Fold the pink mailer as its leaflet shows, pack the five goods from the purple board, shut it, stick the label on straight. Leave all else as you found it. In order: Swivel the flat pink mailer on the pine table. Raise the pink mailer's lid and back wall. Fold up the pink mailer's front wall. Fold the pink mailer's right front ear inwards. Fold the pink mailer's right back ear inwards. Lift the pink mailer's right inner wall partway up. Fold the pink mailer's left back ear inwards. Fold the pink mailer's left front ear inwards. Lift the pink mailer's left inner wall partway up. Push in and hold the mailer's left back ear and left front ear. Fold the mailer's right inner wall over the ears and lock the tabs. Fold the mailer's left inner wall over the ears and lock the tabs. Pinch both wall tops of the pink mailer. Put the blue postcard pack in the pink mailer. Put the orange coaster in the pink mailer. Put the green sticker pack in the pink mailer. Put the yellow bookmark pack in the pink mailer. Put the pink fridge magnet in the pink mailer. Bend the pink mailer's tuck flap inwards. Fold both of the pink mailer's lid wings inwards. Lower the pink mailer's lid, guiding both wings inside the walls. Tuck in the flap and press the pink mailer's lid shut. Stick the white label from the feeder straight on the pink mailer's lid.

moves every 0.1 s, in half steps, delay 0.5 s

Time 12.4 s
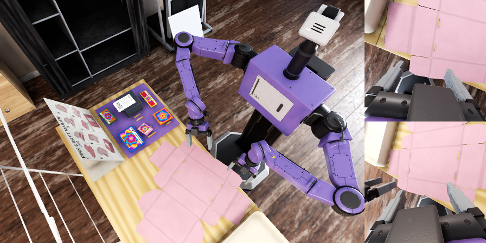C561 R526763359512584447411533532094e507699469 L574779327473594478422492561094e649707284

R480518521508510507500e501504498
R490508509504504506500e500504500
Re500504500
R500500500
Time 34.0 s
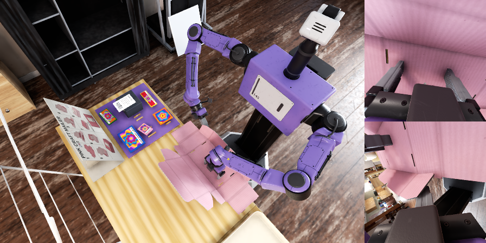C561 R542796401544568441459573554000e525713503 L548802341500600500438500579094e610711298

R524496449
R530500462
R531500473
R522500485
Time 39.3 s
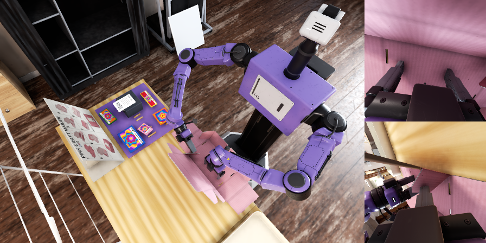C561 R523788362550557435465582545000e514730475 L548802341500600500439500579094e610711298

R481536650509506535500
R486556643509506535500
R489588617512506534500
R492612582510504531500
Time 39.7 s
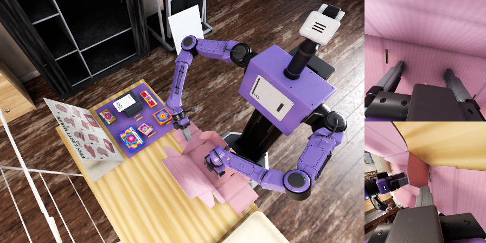C561 R515787383538567436453574549000e518719492 L548802341500600500439500579094e610711298

R500608536507502522500
R510584501
R519540475
R525500466
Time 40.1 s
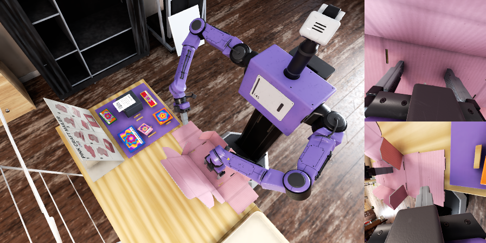C561 R511792409520576439441559555000e529705508 L548802341500600500439500579094e610711298

R518456472
R511426481503500499500
R513404481508500488500
R523396472517500474500
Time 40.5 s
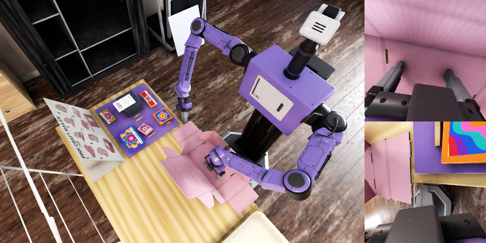C561 R511809419507581442434548558000e529707508 L548802341500600500439500579094e610711298

R536394458525500464500
R546396446528498463500
R558404431524498468500
R566414421517498476500
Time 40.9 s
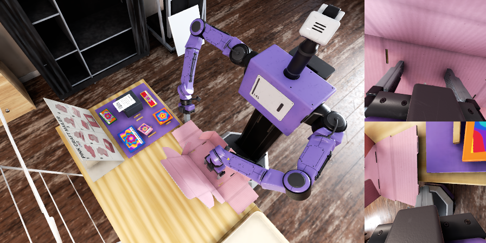C561 R515805415507581442434547558000e530706508 L548802341500600500439500579094e610711298

R569432412510498484500e455546448
R567448411e453548439
R565468412501500496500e455552434
R557482422
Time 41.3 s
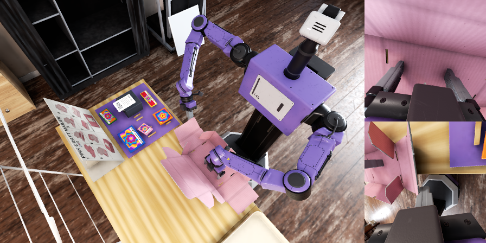C561 R520786409521586453442550565000e530704508 L548802341500600500439500579094e610711298

R518496472
R475506529
R440522574
R430540590497500501500 L503514499
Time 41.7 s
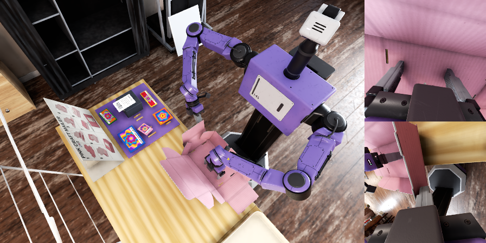C561 R532773396530587460447550569000e522711499 L548802341500600500439500579094e610711298

R427562589494500506500 L501498498
R429570583491500514500 L503474497500500500460e506486494
R439542572491500514500 L513436486500500500460e524464479
R454500558 L528400474503500503460e552444461
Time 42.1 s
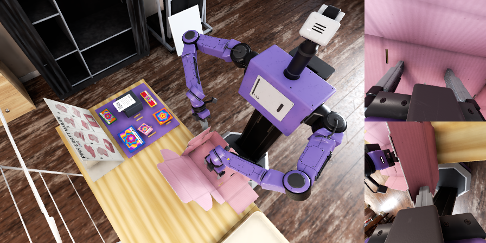C561 R537771389530587460447550569000e519714494 L548802341500600500439500579094e610711298

R477458530 L548396453518500515460e610454435
R495436496502500501500 L560408432536502525460e669480423
R515426450511500504500 L564434408549500536476e710512434
R531428411520500509540 L564454391554502540500e719528460
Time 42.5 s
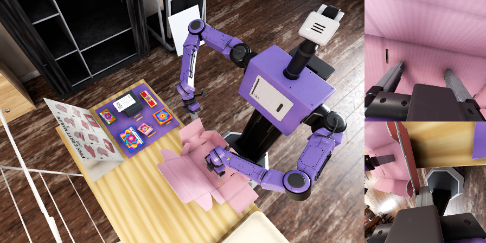C561 R524780404528586457446551567000e527706505 L548801341500600500439500579092e610710298

R542444386529500514540 L556478382556500541500e697534488
R544464374530502517540 L544496375556500541500e654534507
R546486368530502517540e401584321 L521516372554500540500e591538513
R545506365530502517540e419568300 L499530370548500538500e530544511
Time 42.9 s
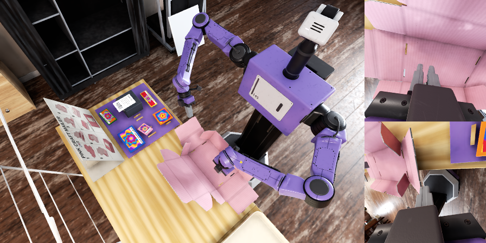C561 R518777412524586455444550566000e532701510 L555784335492599509439489579013e627702288

R546528368530502517523e445548292 L470544379532500528500
R542548373532502518500e471532297 L445554398
R536574390530502517500e499532315 L420562438501500503500
R528596408528502516500e519536342 L410566479495498496500
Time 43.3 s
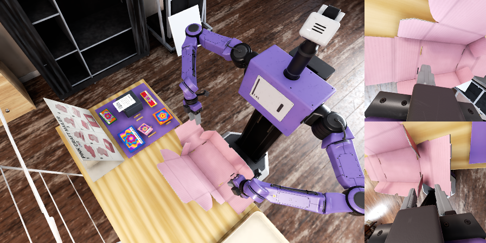C561 R525766394518593468441536572042e519711495 L565779315470586540447450569000e661708284

R521618433519502511500e530548390 L422562524496498499500
R513628456e535558436 L447552549501498503500
R508612477e529556476 L475532546
R505584491e520544497
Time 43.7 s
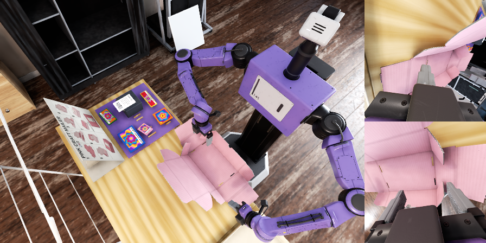C561 R533769370508599487439516578094e508721459 L562785294456568558459427555000e660715285

R502558501 L497502508
R501544503
R499534502
R500528500
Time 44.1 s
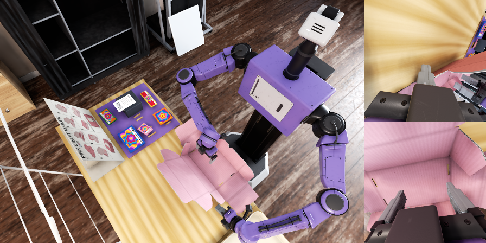C561 R537788356500600501439500579094e512729436 L548796294456569558458427555000e645723287

R499520502
hold
hold
hold
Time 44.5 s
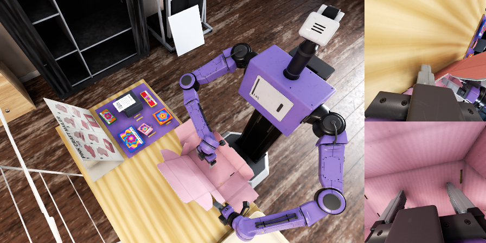C561 R537800355500600500439500580094e515735435 L547798297455568558459427554000e644724287

hold
hold
L496504499
hold
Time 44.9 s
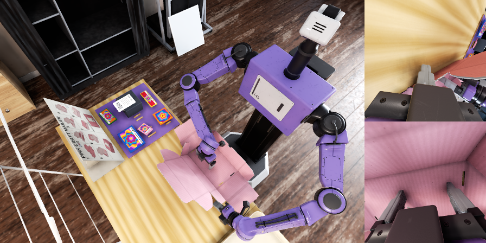C561 R537802355500600500439500580094e515735435 L547797298455568558459427554000e644724287

hold
hold
L512502508
L527500520500498500500
L543494530504498501500
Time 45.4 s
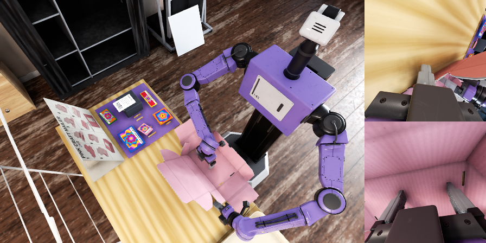C561 R537802355500600500439500580094e515735435 L547798297455568558459427554000e644724287

L550490539509500505500
L550484545512502508500
L540470550513500511500
L530466555512500508500
L521468560512500508500
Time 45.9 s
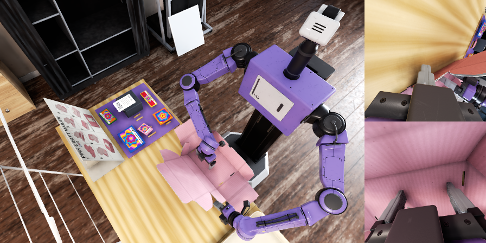C561 R537802355500600500439500579094e515735435 L548797298454568557459427554000e646723287

L509476565509502505500
L499482563
L482492557e491506501
L471496547
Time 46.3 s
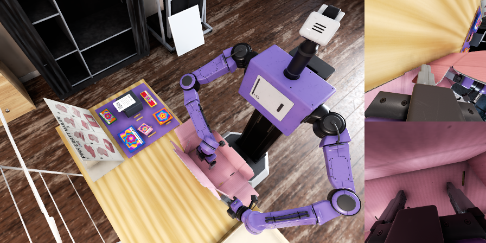C561 R537802355500600500439500579094e515735435 L557794306451563561462422550000e657721286

L464500536
L464500525
L469502515
L484502503
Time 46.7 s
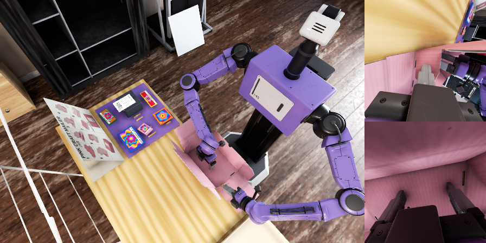C561 R537802355500600500439500579094e515735435 L559789317449558564465418546000e662719286

L531500473498500499500
L583496444495500496500
L627498439494500494500
L647502456494500494500
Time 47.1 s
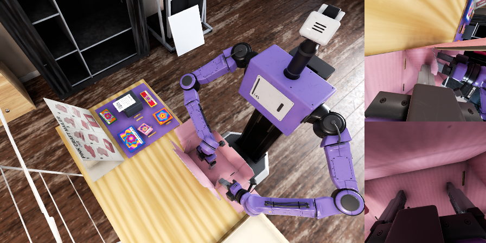C561 R537802355500600500439500579094e515735435 L554788324449558564465418546000e658721286

L653508486494500494500
L653510511494502494500
L649514540494502494500
L640518562494502494500
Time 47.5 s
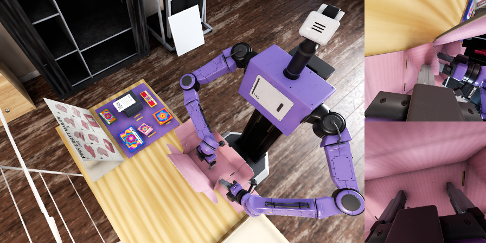C561 R537802355500600500439500579094e515735435 L558788321450559563464419547000e661719286

L611528588494500494500
L573538602496500494500
L516546593498502495500
L472544567
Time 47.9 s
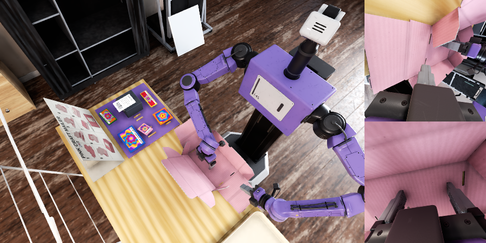C561 R537802355500600500439500579094e515735435 L584788317451563560461423550000e683711290

L450530527
L449512495
L453494471
L451482464
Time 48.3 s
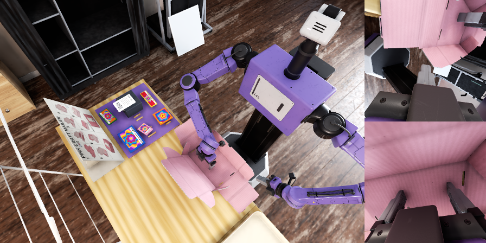C561 R537802355500600500439500579094e515735435 L605793331453567557459426553000e697705298

L447476464e480510491
L440470471
L437470480
L433472491
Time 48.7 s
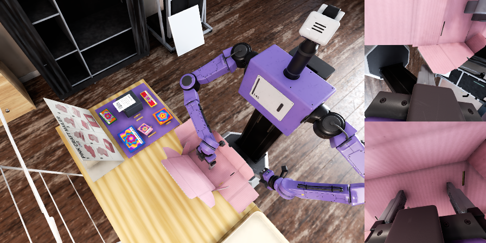C561 R537802355500600500439500579094e515735435 L600798339455568558458427554000e690710294

L431478503
L435484515
L444492527
L458496536
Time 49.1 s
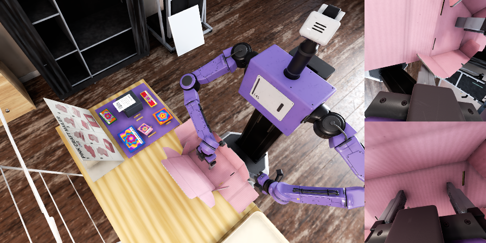C561 R537802355500600500439500579094e515735435 L591795333455568558458427554000e685712292

L471500541
L482500538
L490502524
hold
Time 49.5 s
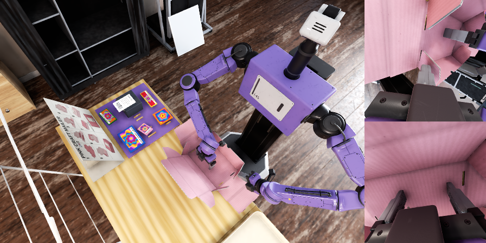C561 R537802355500600500439500579094e515735435 L579790333455568558458427554000e677714288

hold
hold
L528492461491498501500
L561486424480496503500
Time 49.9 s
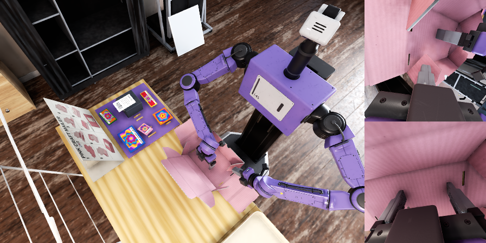C561 R537802355500600500439500579094e515735435 L574790340455568557458427554000e671716287

L586486394473496505500
L591492392472496507500
L589504391473496505500
L587516391471496505500
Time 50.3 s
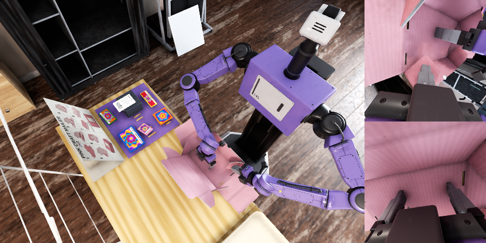C561 R537802355500600500439500579094e515735435 L573790341455568557459427554000e670716287

L584536394471496505500
L575558399471496505500
L556588418471496505500
L534608440473496503500
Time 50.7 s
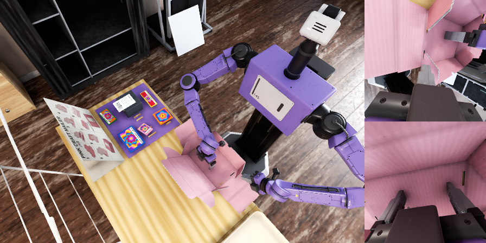C561 R537802355500600500439500579094e515735435 L586787326451574546459434563000e687709292

L509604475480498502500
L490584503
L477542524
L472500531
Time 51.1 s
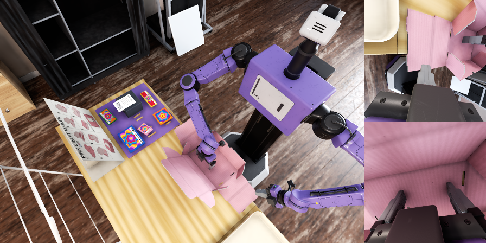C561 R537802355500600500439500579094e515735435 L601792308447579532460444573000e700704300

L479456524
L486426516501500498500
L485404518510500489500
L479396531521500478500
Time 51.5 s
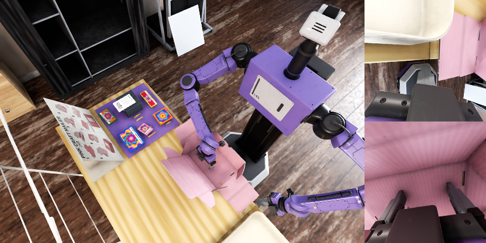C561 R537802355500600500439500579094e515735435 L605809301446581521460453578000e695707297

L467394546526500467500
L460398560530502464500
L448406575526502469500
L439414584519502477500
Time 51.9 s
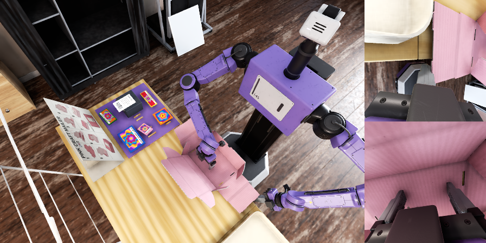C561 R537802355500600500439500579094e515735435 L602805306446582520459454579000e696707297

L433432589511502487500e428514462
L431448588e424516463
L432470586e419520465
L440482574502500501500e423520473
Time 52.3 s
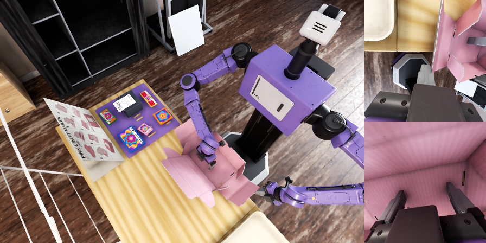C561 R537802355500600500439500579094e515735435 L597786312459586531451451572000e696705297

L479496524e475506491
L522506467e538492513
L557522422e579482530
L570540408
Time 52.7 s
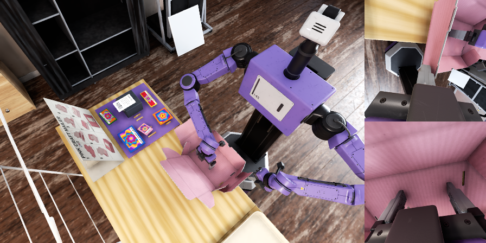C561 R537802355500600500439500579094e515735435 L587773327469587538446451568000e684707290

L568562407495500507500
L561570409489500513500
L552544423489500513500
L543504439494504506500
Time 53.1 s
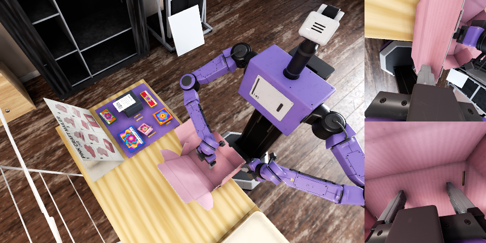C561 R537802355500600500439500579094e515735435 L582771334469587538446451568000e678708288

L523468459491520501500
L502452475484542498540
L471442492475566498540
L444440504470584496540
